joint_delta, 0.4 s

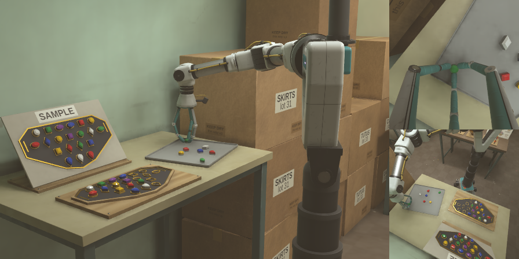R joints 77 72 -90 64 92 -76 -86, 498 -716 18, 0 0 -100, 22 98 0, 17, tips 0 -15 199, 13 8 199, -13 7 199. Torso joints 385. Base. Camera 156 1377 569, 14 -96 -23, -99 -15 0

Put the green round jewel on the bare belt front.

R531528517589479453549485t500506499i492495497m508495497 B500500500
